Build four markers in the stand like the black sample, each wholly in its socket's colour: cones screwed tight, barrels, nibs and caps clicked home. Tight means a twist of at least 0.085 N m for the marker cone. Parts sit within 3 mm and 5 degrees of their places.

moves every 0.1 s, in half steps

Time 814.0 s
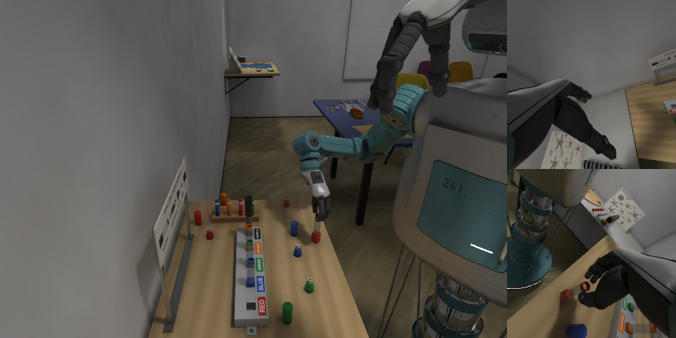C526 R550640459500600500518500402028t515525624i523568625m507568625e605606512 L547521344500600500585500552096t515512623i521394624m504394625e611517317

R500532500t500503500i500495500m500495500
R500522500t500503500i500495500
R500510500t500504500i500495500m500495500
Rt500504500i500495500m500495500
Rt500504500i500495500m500495500
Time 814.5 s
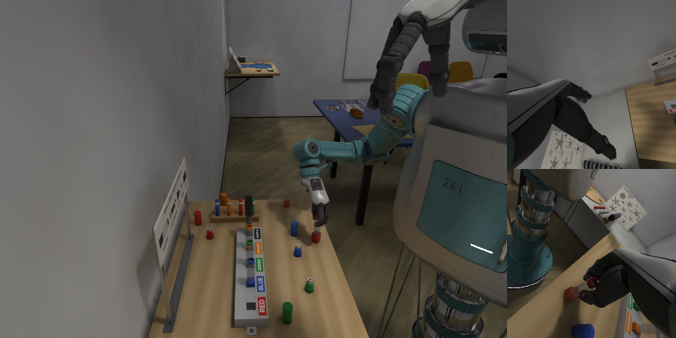C526 R551645459500600500518500402018t515529624i524561626m507561625e606607511 L547521344500600500585500552096t515512623i521394624m504394625e611517317

Rt500499500i500500499m500495500
Rt500501500i500498499m500499500
Rt500506499i500496499m499499499
R500498500t501511497i499494499m499498498
R499484497500502500500t502516495i499492498m499495497
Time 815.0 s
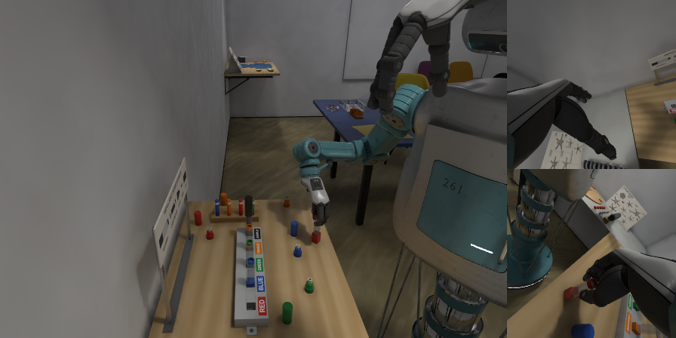C526 R551645459500600500518500402015t515529624i524560626m506559625e606607511 L547522344500600500585500552096t515512623i521394624m504394625e611517317

R494466492500506500500t502519494i498490497m500492497
R479454473500514500500i498490496e468508494
R463448451500520500500i498489496m500492497e445514487
R448452431500522500500
R439462420498524499500t503519494m499491496
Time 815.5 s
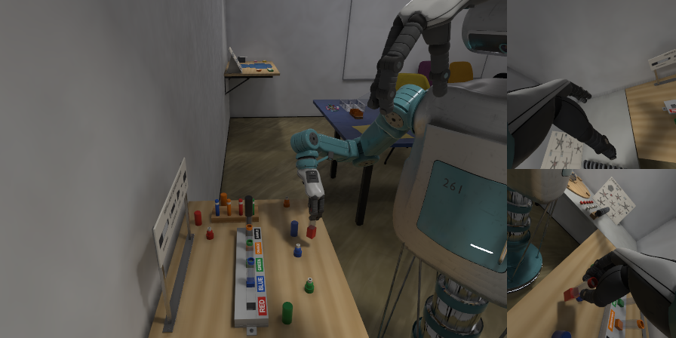C526 R543634450500600501505501400013t514531624i525559625m507559625e595609509 L547521344500600500585500552096t515512623i521394624m504394625e611517317

R436472415498526499500t503520493i497489496
R435478413500526500500t504523492i497488495m499490495e411512456
R433484412500526500500t504525491i497486495m499489494e415514444
R434488410497526501500i497486495e421512438
R434492410497526501500e430512430
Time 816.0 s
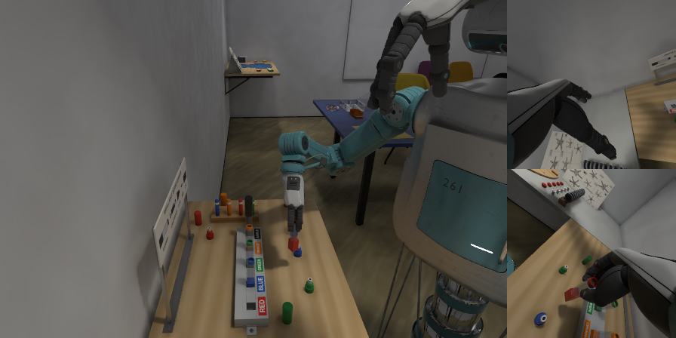C526 R526628427501600501481501402012t514531624i525559626m505558625e571611497 L547522344500600500585500552096t515512623i521394624m504394625e611517317

R434494410497526501500m500489495e436512422
R434498410499526502500e443510415
R434504410499526502500e450508411
R434508410499526502500e458506407
R436514411499526502500
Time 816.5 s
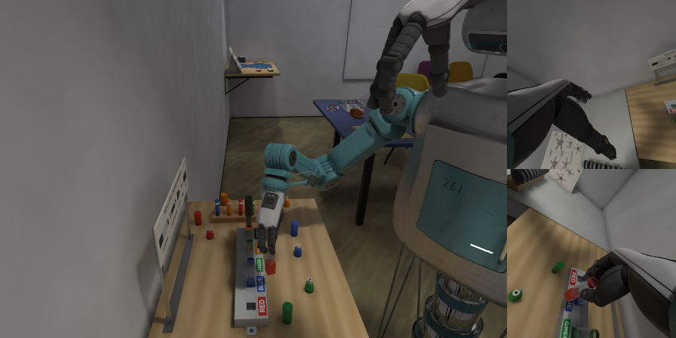C526 R509628404500600500458501409012t514531624i525559626m506558625e556613475 L547522344500600500585500552096t515512623i521394624m504394625e611517317

R440520416497524501500
R449528430497520501500
R468532454500514500500
R484532476500508500500
R494520492499504502500
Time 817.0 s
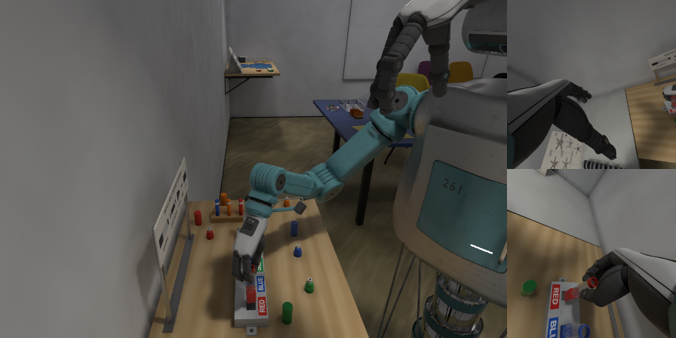C526 R498634389501600500444500417012t514531624i525559626m506558625e552613460 L547522344500600500585500552096t515512623i521394624m504394625e611517317

R501510498
hold
hold
hold
R500502500498506499500t505525491i496485494
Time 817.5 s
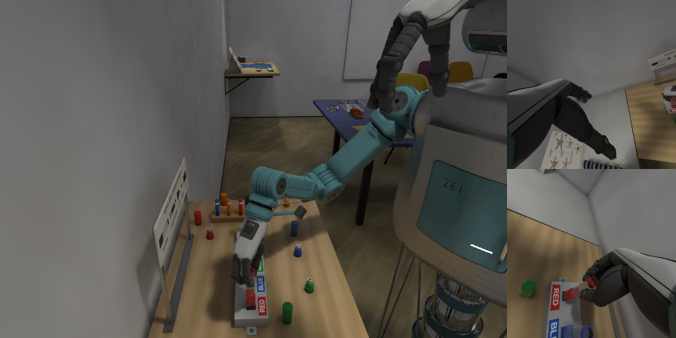C526 R498636388500600500444500417012t514531624i525559626m506558625e553613460 L547522344500600500585500552096t515512623i521394624m504394625e611517317

R501504503496512499500
R501506503494516500500
R502506501494516500500
R502508501496510499500
R500510500
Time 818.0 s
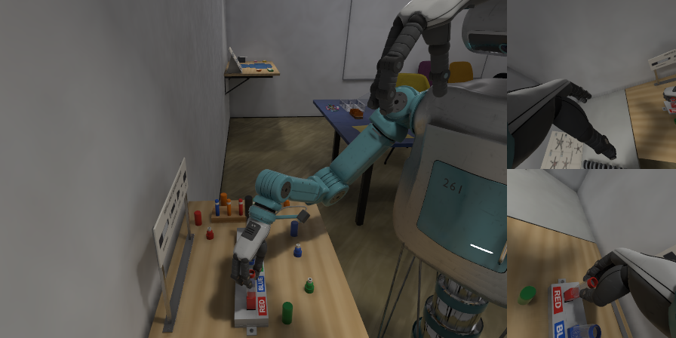C526 R498638389501600495435497424013t515531624i523559626m506557625e556616460 L547521344500600500585500552096t515512623i521394624m504394625e611517317

R500510500
R500510500
hold
hold
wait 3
R500500500
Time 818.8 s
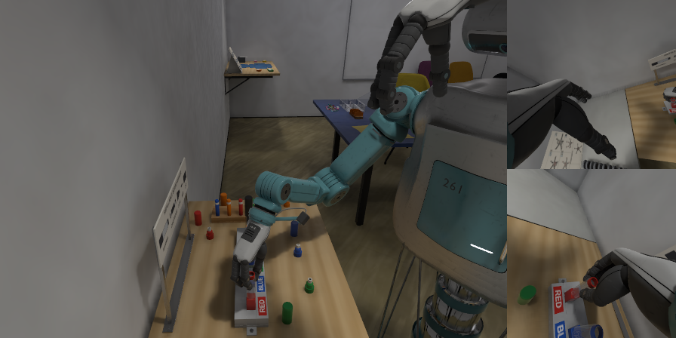C526 R498638389500600495435497424012t515531624i523559626m506558625e557616460 L548521344500600500585500552096t515512623i521394624m504394625e611517317

R500496500
R500490500t503525490i498485494m500490495
R500488500
R500492500
hold
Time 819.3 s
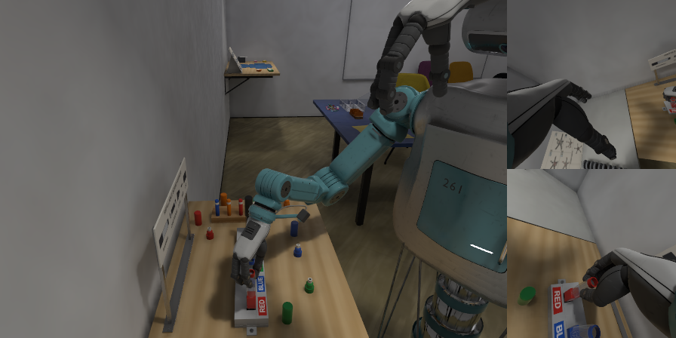C526 R498637388500600495435497424012t515531624i524559626m506558625e556616460 L547521344500600500585500552096t515512623i521394624m504394625e611517317

hold
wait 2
R499502502500498500500
R499504502499494502500
R499508502
R500510500
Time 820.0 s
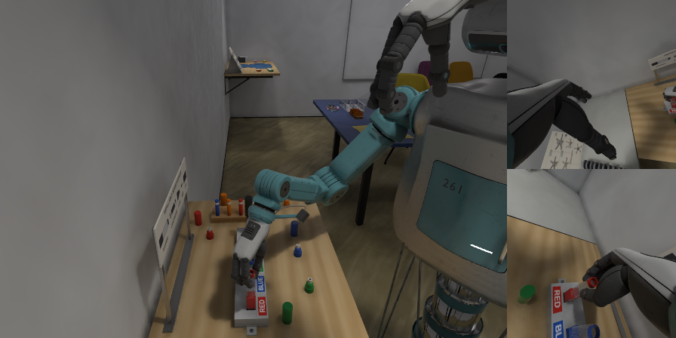C526 R498637389500600495437496423012t515531624i524559626m506558625e556616461 L547521344500600500585500552096t515512623i521394624m504394625e611517317

R500510500
R500508500
R500506500
hold
hold
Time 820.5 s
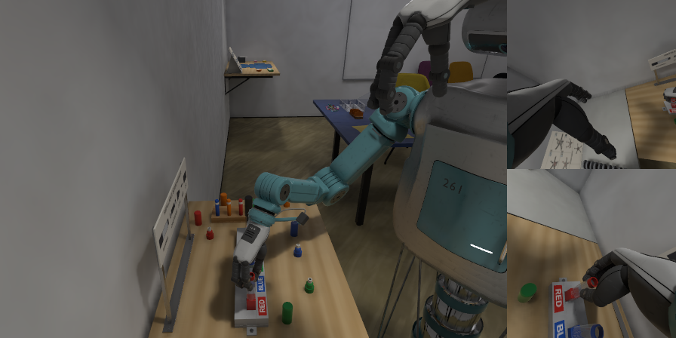C526 R498639389500600495437496423012t515531624i524559626m506558625e557616461 L547521344500600500585500552096t515512623i521394624m504394625e611517317

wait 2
R500506500t503528489i496483493m499488494
R500514500t504529488i496482492
R499520502
R501526503
R501524503
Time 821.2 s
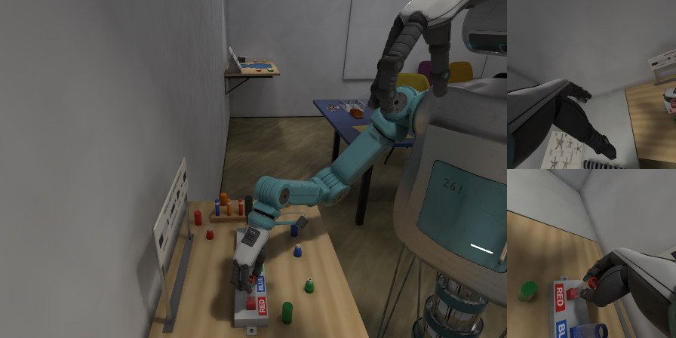C526 R498642389499600495437496423012t514531624i522559625m505558625e558617461 L548521344500600500585500552096t515512623i521394624m504394625e611517317

R503524503
R503528505503500499500
R503530505
R503526505
R503530505t504529488i498484494m500487494
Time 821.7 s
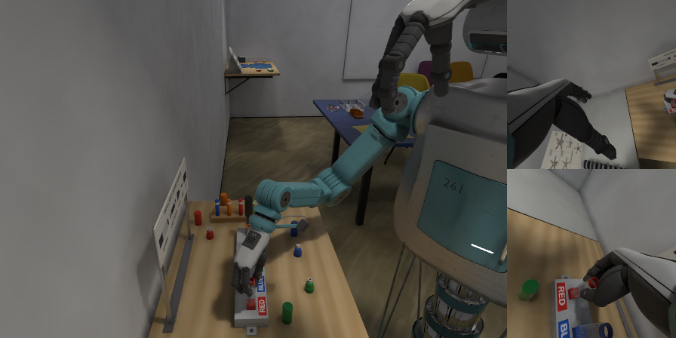C526 R498644389499600494437495423012t514532624i522559625m505558624e559617462 L548521344500600500585500552096t515512623i521394624m504394625e611517317

hold
hold
R501520504
R501512504
R499506502
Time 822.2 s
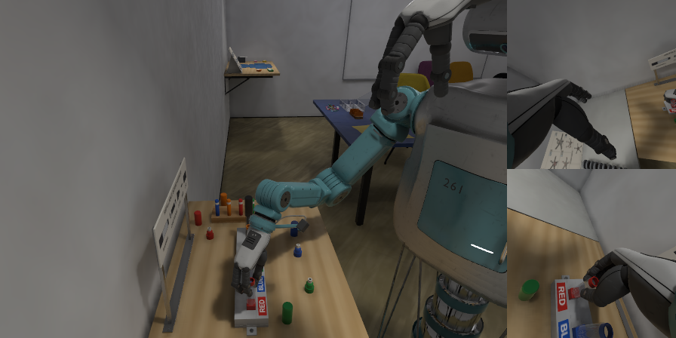C526 R498644389499600495437495423012t514532624i523560626m505558625e559617462 L548522344500600500585500552096t515512623i521394624m504394625e611517317

R499500502
R499498502
R498498499
hold
R500498500
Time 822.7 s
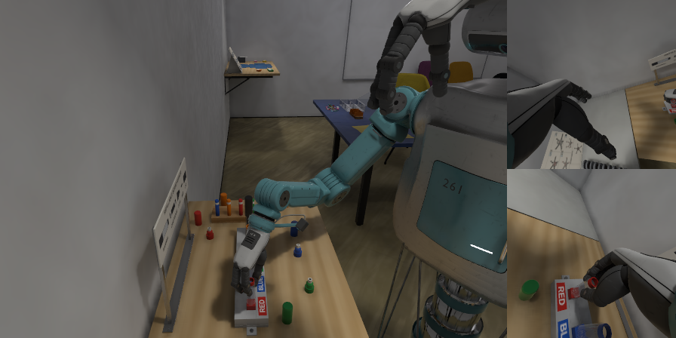C526 R498643389500600496437497423012t514532624i523560626m505558625e558617461 L547521344500600500585500552096t515512623i521394624m504394625e611517317

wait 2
Rt502515495i499491497m500493497
R500500500t499500500i500499500m500499500
Rt500499500i500501500m500501500
R500494500t500499500i499502500m500502500
R499476502t500499500i499502500m500502500
R499458502t500498500i500503500m500502500
R498450506t501495500i500507499m500506500
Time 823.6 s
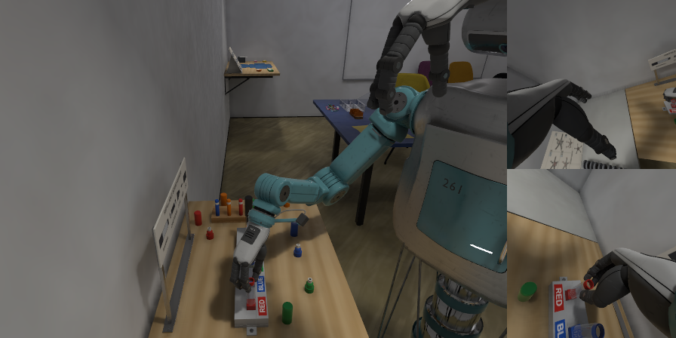C526 R498639389500600496437496423018t514529624i523563626m505561626e557616461 L547521344500600500585500552096t515512623i521394624m504394625e611517317

R495452515t501496500i501506499m501506500
R487462542t501498500i501503499
R481472569i501500500
R474482590t500501500
R470488602503500499500
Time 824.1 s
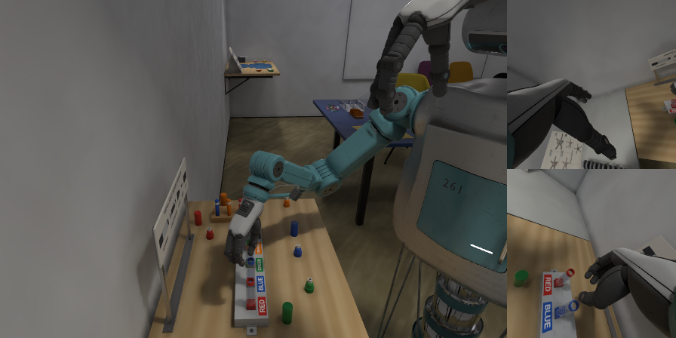C526 R494629402500600496437496423027t515526624i524568625m506567626e554612470 L547521344500600500585500552096t515512623i521394624m504394625e611517317

R469492606e504484560
R469496606e509484557
R469500608e510484555
R467500607502500501500
R467502605
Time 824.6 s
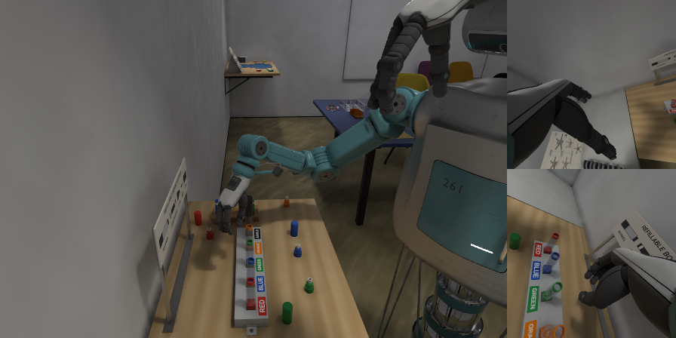C526 R485628431500600497437497423026t515526624i524567625m506567626e556608485 L547522344500600500585500552096t515512623i521394624m504394625e611517317

R467504605502502501500
R469508606503502499500
R469508606
R469510606502500501500
R469512606
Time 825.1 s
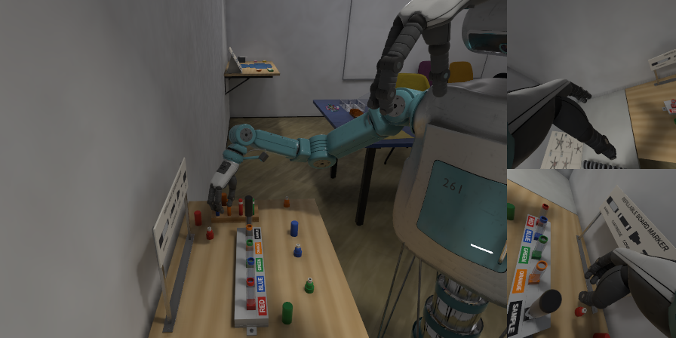C526 R477630459500600498436498423026t515526624i524567625m506567626e557602496 L547521344500600500585500552096t515512623i521394624m504394625e611517317

R469516606504500501500
R468518603
R469522599
R473526592503500499500
R481532569
